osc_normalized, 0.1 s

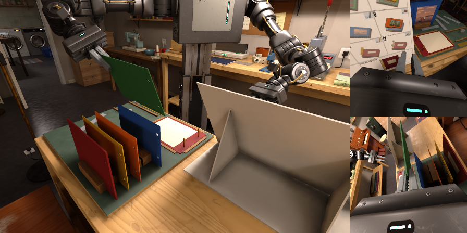R 598 -474 284, 54 63 -55, 55 -76 -34, 4. L 665 -67 135, 20 -86 -48, -98 -14 -15, 15. Base. Camera 1156 -391 413, -86 17 -48, 19 98 0

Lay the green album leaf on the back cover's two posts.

[-0.027, 0.033, -0.029, 0.090, 0.074, -0.003, 1.00, 0.000, 0.000, 0.000, 0.000, 0.000, 0.000, 0.73, 0.000, 0.000, 0.000]
